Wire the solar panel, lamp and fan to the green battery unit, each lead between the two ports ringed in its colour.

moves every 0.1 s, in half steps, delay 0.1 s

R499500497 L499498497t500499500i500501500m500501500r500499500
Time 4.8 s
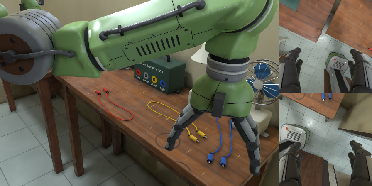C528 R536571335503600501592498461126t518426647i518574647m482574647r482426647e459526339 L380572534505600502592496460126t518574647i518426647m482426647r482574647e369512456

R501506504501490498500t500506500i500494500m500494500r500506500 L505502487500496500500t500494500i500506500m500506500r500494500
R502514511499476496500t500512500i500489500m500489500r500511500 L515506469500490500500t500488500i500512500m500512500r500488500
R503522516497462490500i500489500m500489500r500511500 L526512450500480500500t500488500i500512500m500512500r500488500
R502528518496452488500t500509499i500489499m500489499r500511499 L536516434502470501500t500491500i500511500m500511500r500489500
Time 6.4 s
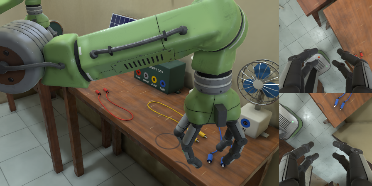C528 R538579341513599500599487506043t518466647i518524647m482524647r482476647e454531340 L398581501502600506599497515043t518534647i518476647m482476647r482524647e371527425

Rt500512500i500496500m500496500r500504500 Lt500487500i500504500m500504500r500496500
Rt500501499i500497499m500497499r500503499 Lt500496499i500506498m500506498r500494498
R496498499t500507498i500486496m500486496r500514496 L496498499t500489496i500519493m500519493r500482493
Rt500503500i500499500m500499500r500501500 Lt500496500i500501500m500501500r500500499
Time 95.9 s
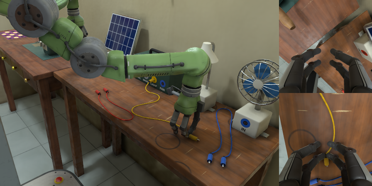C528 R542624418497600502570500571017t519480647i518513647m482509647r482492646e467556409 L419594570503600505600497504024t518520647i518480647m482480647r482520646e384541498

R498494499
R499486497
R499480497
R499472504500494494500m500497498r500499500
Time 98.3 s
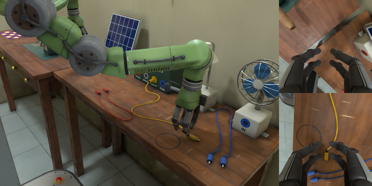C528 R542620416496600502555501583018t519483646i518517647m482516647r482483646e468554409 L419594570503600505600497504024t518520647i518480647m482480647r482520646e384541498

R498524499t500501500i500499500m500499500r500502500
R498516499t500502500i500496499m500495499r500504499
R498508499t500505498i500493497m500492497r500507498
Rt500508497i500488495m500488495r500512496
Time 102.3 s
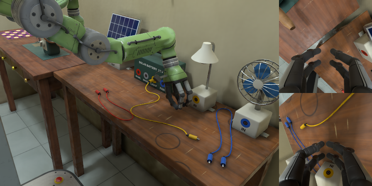C528 R544615447528588461451548573003t519490646i518509647m482509646r482491646e465553425 L419594571503600505600497504024t518520647i518480647m482480647r482520646e384541498

hold
hold
hold
R499492478518504502500t500494500i500507500m500506500r500493500
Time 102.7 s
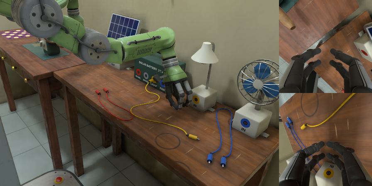C528 R544615447528588461451548573003t519490646i518509647m482509646r482491646e465553425 L419594570503600505600497504024t518520647i518480647m482480647r482520646e384541498

R498486453539510503500t500490500i500511500m500511500r500489500
R494480432555522500500
R494476421562534499500i500506500
R494480420554548498500
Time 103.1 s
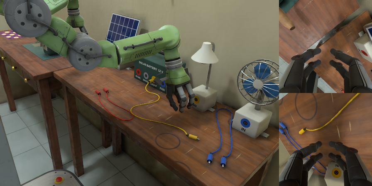C528 R543612437525596488461522589022t519481646i518519647m482519646r482481646e456556412 L419594570503600505600497504024t518520647i518480647m482480647r482520646e384541498

R494488426541558498500
R496496439525566500500
R496502450514572509500e504496495
R499510461507570522500
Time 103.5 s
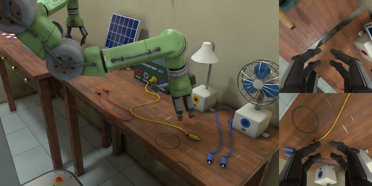C528 R542610424525597504499496600024t519480646i518520647m482520646r482480646e451557408 L419594570503600505600497504024t518520647i518480647m482480647r482520646e384541498

R500518470503562533500
R503518480503546535500
R503514491504528531500
R501508496504514518500
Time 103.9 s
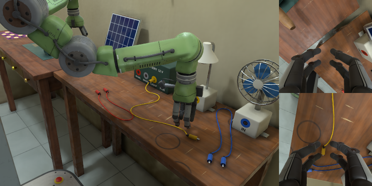C528 R542614417502600501547498588024t519480646i518520647m482520646r482480646e465553409 L419594570503600505600497504024t518520647i518480647m482480647r482520646e384541498

hold
R496498501
hold
hold
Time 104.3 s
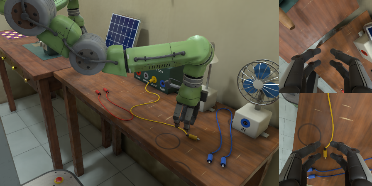C528 R542615417497600503550499586024t519480646i518520647m482520646r482480646e467553408 L419594570503600505600497504024t518520647i518480647m482480647r482520646e384541498

hold
R500500500
R500502500
hold
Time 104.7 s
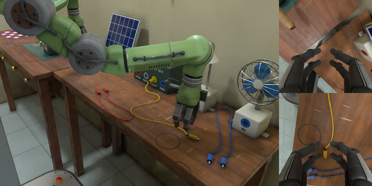C528 R542615417497600503550499587024t519480646i518520647m482520646r482480646e467553409 L419594570503600505600497504024t518520647i518480647m482480647r482520646e384541498

hold
hold
R498496495500498500500
R497496490497496501500
R495498490497494501500
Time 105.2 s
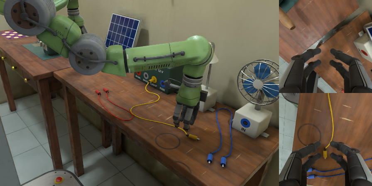C528 R542615417497600502549499587024t519480646i518520647m482520646r482480646e467553408 L419594570503600505600497504024t518520647i518480647m482480647r482520646e384541498

R496500494500494500500
R497500497
hold
hold
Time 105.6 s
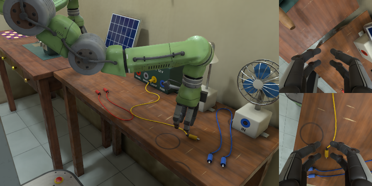C528 R541615415496600502546500589024t519480646i518520647m482520646r482480646e467553408 L419594570503600505600497504024t518520647i518480647m482480647r482520646e384541498

hold
R499516504500502500500t500502500i500497500m500498500r500502500
R497532509500506500500t500504500i500496500m500496500r500504500
R497536508i500496500r500504500
R499532502t500501500i500497499m500498500r500502500
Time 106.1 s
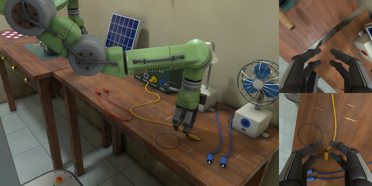C528 R541619416496600502548501588020t519482646i518518647m482519646r482481646e467554409 L419594570503600505600497504024t518520647i518480647m482480647r482520646e384541498

R498526499t500504499i500492498m500493498r500507498
R498518499t499500500i500499500m500499500r500501500
Rt500503499i500495498m500495498r500505498
Rt500499501i500503501m500502501r500498501
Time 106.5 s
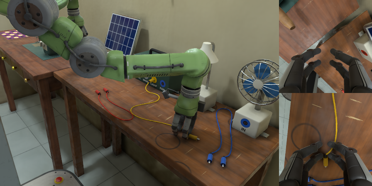C528 R541624417496600502549500587012t518485646i518513646m482513645r482486645e467555409 L419594570503600505600497504024t518520647i518480647m482480647r482520646e384541498

Rm500503502r500498502
Rr500497502
Rt500502500i500499501m500501502r500499502
Rt500505500i500496500m500497501r500503501
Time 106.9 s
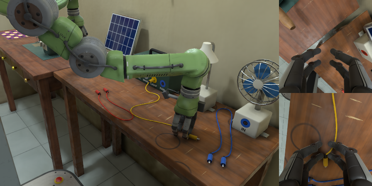C528 R541624417497600502549500587014t519485647i518515646m482514646r482487646e467555409 L419594570503600505600497504024t518520647i518480647m482480647r482520646e384541498

hold
Rt500505500i500495500m500496500r500505500
Rt500505500i500495500m500495500r500505500
Rt500505500m500495500r500505500
